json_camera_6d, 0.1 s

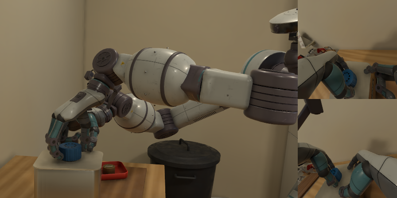R -219 138 1077, 2 67 -75, -100 -6 -8, 45, tips 25 13 153, 23 103 155, 9 54 91. L -215 135 1006, -7 98 20, 69 -10 72, 64, tips 22 -16 154, 29 -99 155, 6 -100 154. Camera 528, 6 -98 -19
{"right": {"position": [-0.219, 0.138, 1.077], "rotation": [0.095, -0.744, -0.661, -0.995, -0.060, -0.076], "gripper": 0.045, "thumb": [0.025, 0.013, 0.153], "index": [0.023, 0.103, 0.155], "middle": [0.009, 0.054, 0.091]}, "left": {"position": [-0.215, 0.135, 1.006], "rotation": [-0.721, -0.189, 0.667, 0.690, -0.104, 0.716], "gripper": 0.064, "thumb": [0.022, -0.016, 0.154], "index": [0.029, -0.099, 0.155], "middle": [0.006, -0.100, 0.154]}}

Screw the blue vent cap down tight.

{"right": {"position": [-0.220, 0.144, 1.077], "rotation": [0.091, -0.739, -0.668, -0.996, -0.055, -0.075], "gripper": 0.048, "thumb": [0.021, 0.012, 0.153], "index": [0.022, 0.105, 0.155], "middle": [0.009, 0.054, 0.091]}, "left": {"position": [-0.216, 0.137, 1.006], "rotation": [-0.961, -0.105, 0.255, 0.270, -0.168, 0.948], "gripper": 0.063, "thumb": [0.022, -0.016, 0.154], "index": [0.029, -0.099, 0.155], "middle": [0.006, -0.100, 0.154]}}
